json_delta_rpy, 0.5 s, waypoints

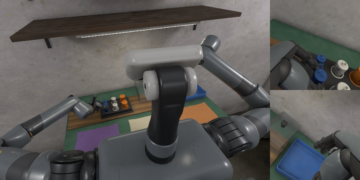R 499 -344 291, 0 0 -100, 100 0 0, 96, tips 17 -13 122, 29 106 124, 6 107 125, -18 107 121. L 593 137 83, 27 -72 -64, -85 -48 19, 11, tips 17 -27 123, 25 -64 125, 6 -45 63, -14 -43 56. Base. Camera -110 88 715, 78 -18 -61, -25 -97 -4

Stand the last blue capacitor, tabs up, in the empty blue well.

{"right": {"position": {"x": 0.1, "y": -0.1, "z": -0.1}}, "left": {"position": {"x": 0.3, "y": -0.4, "z": -19.2}, "grip": 0.00, "thumb": {"thumb_x": 2.3, "thumb_y": -10.0, "thumb_z": -2.6}, "index": {"index_x": -1.0, "index_y": 10.1, "index_z": -3.0}, "middle": {"middle_x": 0.0, "middle_y": 0.0, "middle_z": -0.1}, "ring": {"ring_x": 0.1, "ring_y": 0.0, "ring_z": -0.1}}}
